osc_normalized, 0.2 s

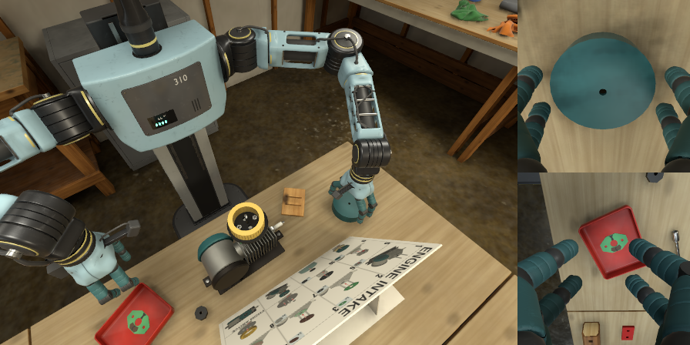R 411 -265 217, 0 0 -100, 100 0 0, 41, tips 18 -29 131, 19 29 131, -19 28 131, -19 -29 131. L 494 319 39, -1 0 -100, -100 0 1, 102, tips 19 59 131, 19 -59 131, -19 -59 131, -19 59 131. Base. Camera 706 -87 723, -54 28 -79, 54 84 -7

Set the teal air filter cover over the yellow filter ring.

[0.000, 0.000, 0.000, 0.000, 0.000, 0.000, 0.25, 0.000, 0.000, 0.000, 0.000, 0.000, 0.000, 0.000, 0.000, 0.000, 0.000, 0.000, 0.000, 0.003, -0.003, -0.046, 0.000, 0.000, 0.000, -0.83, 0.000, 0.000, 0.000, 0.000, 0.000, 0.000, 0.000, 0.000, 0.000, 0.000, 0.000, 0.000, 0.000, 0.000, 0.000]
